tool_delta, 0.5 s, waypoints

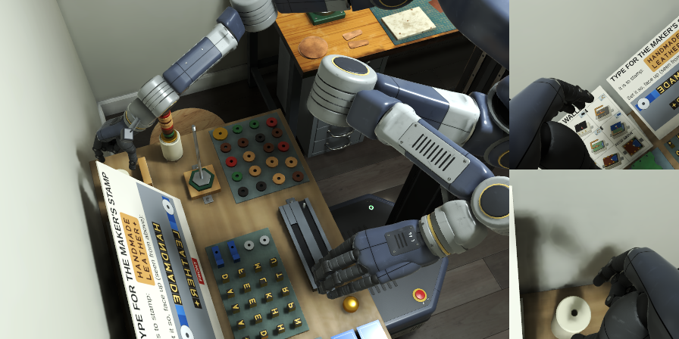R -328 1063 691, -6 96 -26, -96 1 27, 42, tips 15 8 125, 15 86 125, 6 43 74, -10 40 66, -21 39 59. L 153 761 301, -25 97 -5, 95 26 18, 96, tips 15 12 123, 21 -106 124, 4 -106 125, -13 -107 122, -28 -104 102. Base. Camera 2022, 0 85 53, 100 0 0

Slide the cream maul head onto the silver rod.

R492508558499501501500t500500500i500500500m500500500r500500500l500500500 L500500500 B500500500
